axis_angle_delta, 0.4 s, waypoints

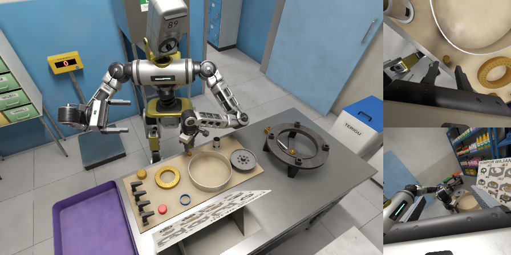R 410 -118 402, -6 99 -10, 96 3 -28, 110. L 307 120 81, 0 0 -100, 83 -56 0, 40. Base. Camera 1018 111 946, -70 2 -71, 4 100 -1

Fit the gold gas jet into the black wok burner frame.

right position: 0.0 0.0 0.0
left position: -0.4 0.1 -5.5; rotation: -1.00 0.03 -0.09 0.6
base: 0.0 0.0 0.0
